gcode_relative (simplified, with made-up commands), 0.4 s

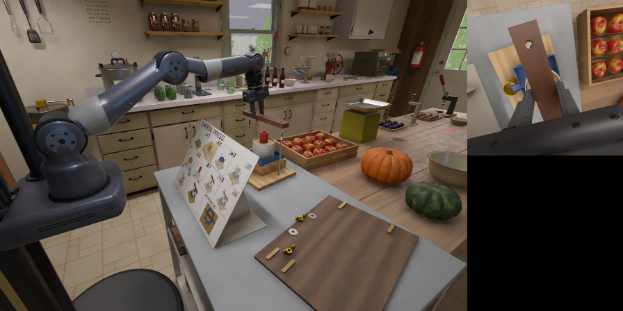R 771 80 272, 20 7 -98, 97 9 21, 36. Base. Camera 201 -735 541, 43 79 -43, 88 -48 -1

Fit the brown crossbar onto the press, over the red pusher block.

G91 G1 X4.4 Y0.7 Z-12.9 A-0.3 B0.2 C0.3 S27.7
